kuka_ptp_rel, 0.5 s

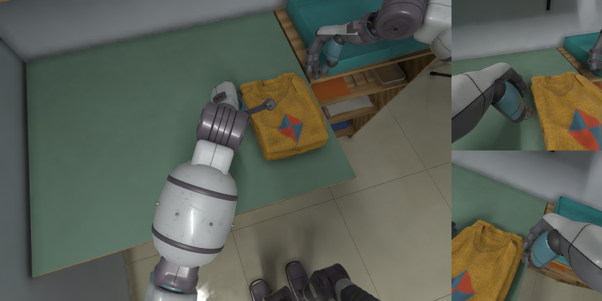R joints 55 52 -62 106 51 -63 59, 636 -186 106, -23 27 -93, 97 -3 -24, 9, tips 22 45 151, 30 73 153, 6 75 153. L joints 21 26 -29 114 20 -66 52, 598 56 75, 1 -43 -90, -100 -9 3, 37, tips 21 -29 153, 30 -87 154, 6 -87 155. Torso joints 554. Base. Camera 259 241 721, 35 -15 -93, -34 -94 2

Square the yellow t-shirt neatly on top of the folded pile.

R: PTP_REL {A1 6.98, A2 -9.80, A3 -2.48, A4 -11.55, A5 5.28, A6 -10.92, A7 -7.13}
R: GRIP(16.4)
R: SET_thumb({thumb_x 0.1, thumb_y -1.1, thumb_z 0.3})
R: SET_index({index_x 0.0, index_y 0.2, index_z 0.5})
R: SET_middle({middle_x -0.8, middle_y 0.7, middle_z -0.4})
L: GRIP(37.7)
